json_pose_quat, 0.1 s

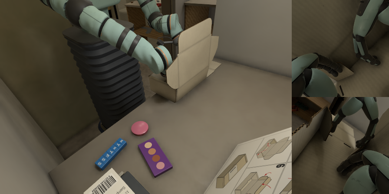R 513 36 855, -15 4 -99, 24 97 0, 51, tips 13 7 104, 17 69 105, 4 70 103. L 499 135 888, 7 0 -100, -100 -5 -7, 63, tips 12 -2 105, 17 -77 106, 4 -78 105. Base. Camera 898 -399 1286, -63 44 -63, 65 75 -12
{"right": {"position": [0.513, 0.036, 0.855], "rotation": [0.075, -0.121, -0.990, -0.010], "gripper": 0.051, "thumb": [0.013, 0.007, 0.104], "index": [0.017, 0.069, 0.105], "middle": [0.004, 0.070, 0.103]}, "left": {"position": [0.499, 0.135, 0.888], "rotation": [0.025, -0.725, 0.688, -0.025], "gripper": 0.063, "thumb": [0.012, -0.002, 0.105], "index": [0.017, -0.077, 0.106], "middle": [0.004, -0.078, 0.105]}, "base": [0.000, 0.000, 0.000]}

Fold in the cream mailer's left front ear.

{"right": {"position": [0.510, 0.035, 0.843], "rotation": [0.080, -0.120, -0.989, -0.009], "gripper": 0.049, "thumb": [0.012, 0.009, 0.104], "index": [0.017, 0.070, 0.105], "middle": [0.003, 0.071, 0.105]}, "left": {"position": [0.500, 0.136, 0.887], "rotation": [0.024, -0.726, 0.687, -0.024], "gripper": 0.065, "thumb": [0.012, -0.001, 0.105], "index": [0.017, -0.077, 0.105]}}
